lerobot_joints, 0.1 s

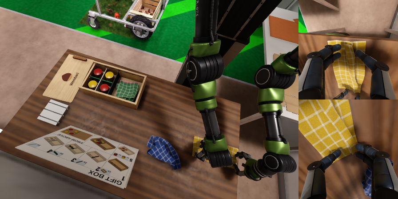R joints -38 31 37 26 -90 43, 452 115 38, 11 0 -99, 98 -20 10, 35, tips 0 -26 145, 12 25 146, -12 25 146. L joints 17 0 81 10 -60 157, 432 323 37, -31 0 -95, 95 -6 -31, 35, tips 0 27 145, 12 -25 147, -12 -25 147. Torso joints 797. Base. Camera 618 -184 813, -41 -8 -91, -35 94 7
{"right_j1.pos": -37.6, "right_j2.pos": 30.6, "right_j3.pos": 36.5, "right_j4.pos": 25.7, "right_j5.pos": -90.1, "right_j6.pos": 43.1, "right_grip.pos": 27, "right_thumb_x.pos": 0.0, "right_thumb_y.pos": -26.4, "right_thumb_z.pos": 145.2, "right_index_x.pos": 11.5, "right_index_y.pos": 25.3, "right_index_z.pos": 146.4, "right_middle_x.pos": -11.5, "right_middle_y.pos": 25.4, "right_middle_z.pos": 146.3, "left_j1.pos": 16.7, "left_j2.pos": -0.4, "left_j3.pos": 81.1, "left_j4.pos": 9.8, "left_j5.pos": -60.4, "left_j6.pos": 156.8, "left_grip.pos": 28, "left_thumb_x.pos": 0.0, "left_thumb_y.pos": 26.5, "left_thumb_z.pos": 145.4, "left_index_x.pos": 11.5, "left_index_y.pos": -25.3, "left_index_z.pos": 146.6, "left_middle_x.pos": -11.5, "left_middle_y.pos": -25.2, "left_middle_z.pos": 146.5, "t1.pos": 797.5, "forward.pos": 0.0, "left.pos": 0.0, "turn_left.pos": 0.0}

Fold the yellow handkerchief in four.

{"right_j1.pos": -37.6, "right_j2.pos": 30.1, "right_j3.pos": 38.2, "right_j4.pos": 25.8, "right_j5.pos": -91.1, "right_j6.pos": 43.8, "right_grip.pos": 28, "right_thumb_x.pos": 0.0, "right_thumb_y.pos": -26.8, "right_thumb_z.pos": 145.3, "right_index_x.pos": 11.5, "right_index_y.pos": 25.1, "right_index_z.pos": 146.4, "right_middle_x.pos": -11.5, "right_middle_y.pos": 26.1, "right_middle_z.pos": 146.2, "left_j1.pos": 16.8, "left_j2.pos": -0.6, "left_j3.pos": 82.0, "left_j4.pos": 10.0, "left_j5.pos": -61.0, "left_j6.pos": 156.5, "left_grip.pos": 28, "left_thumb_x.pos": 0.0, "left_thumb_y.pos": 26.8, "left_thumb_z.pos": 145.4, "left_index_x.pos": 11.5, "left_index_y.pos": -25.8, "left_index_z.pos": 146.6, "left_middle_x.pos": -11.5, "left_middle_y.pos": -25.0, "left_middle_z.pos": 146.5, "t1.pos": 797.5, "forward.pos": 0.1, "left.pos": 0.0, "turn_left.pos": 0.0}
